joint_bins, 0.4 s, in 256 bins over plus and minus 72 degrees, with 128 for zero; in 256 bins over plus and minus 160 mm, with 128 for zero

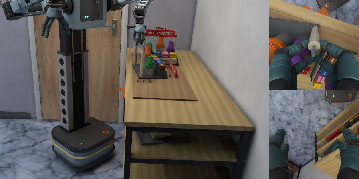R joints -49 80 75 124 99 -115 -63, 319 -411 309, 0 0 -100, 0 100 0, 112, tips 19 -66 131, 19 66 131, -19 66 131, -19 -66 131. L joints -49 121 42 134 -83 67 -145, 356 214 176, 2 -2 -100, -87 50 -2, 16, tips 19 16 130, 19 -16 131, -19 -5 127, -19 6 127. Torso joints 778. Base. Camera 1597 -1224 619, -61 70 -39, 74 67 6

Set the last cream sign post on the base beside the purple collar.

128 128 128 128 128 128 128 255 128 128 128 128 128 128 128 128 128 128 128 128 130 129 126 129 128 127 126 4 128 129 129 128 129 127 128 128 128 128 128 128 128 128 128 128
